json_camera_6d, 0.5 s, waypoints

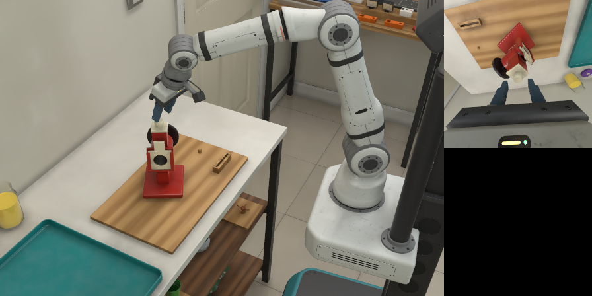R -164 -97 1468, -31 60 73, -56 51 -66, 42. Camera 1112, 0 -79 -62
{"arm": {"position": [-0.164, -0.097, 1.468], "rotation": [0.769, 0.613, -0.180, -0.558, 0.508, -0.656], "gripper": 0.042}}

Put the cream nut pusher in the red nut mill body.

{"arm": {"position": [-0.144, -0.135, 1.422], "rotation": [0.770, 0.611, -0.181, -0.558, 0.509, -0.655], "gripper": 0.042}}
